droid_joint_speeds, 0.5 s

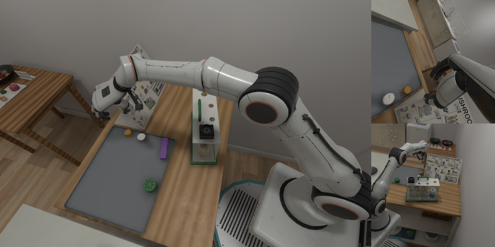R joints -3 45 61 18 45 -84, 880 108 205, 27 -16 -95, 62 78 4, 60, tips 21 26 177, 33 107 178, 9 107 178, -14 57 94, -30 56 85. Torso joints 573. Base. Camera 341 312 791, 34 -46 -82, -83 -55 -4

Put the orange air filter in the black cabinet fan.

[0.00, 0.05, 0.05, 0.13, -0.11, -0.12, 0.56, 0.000, 0.000, 0.000, 0.000, 0.000, 0.000, 0.000, 0.000, 0.000, 0.000, 0.000, 0.000, 0.000, 0.000, 0.000, 0.000, 0.000, 0.000, 0.000]
